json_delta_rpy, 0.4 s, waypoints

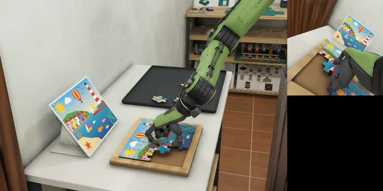R 369 -536 28, 4 -1 -100, -4 -100 1, 28, tips 16 18 107, 16 77 108, 7 45 63, -10 43 56. Base. Camera 1297 -367 623, -89 -22 -40, -23 97 -3

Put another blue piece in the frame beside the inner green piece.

{"arm": {"position": {"x": -0.2, "y": -0.5, "z": -4.1}, "rotation": {"roll": 0.1, "pitch": 0.0, "yaw": 0.5}, "grip": 0.13, "thumb": {"thumb_x": -0.4, "thumb_y": 8.3, "thumb_z": -2.8}, "index": {"index_x": 1.6, "index_y": -9.1, "index_z": -2.7}, "middle": {"middle_x": 0.0, "middle_y": 0.1, "middle_z": 0.0}, "ring": {"ring_x": 0.0, "ring_y": -0.4, "ring_z": 0.0}}}
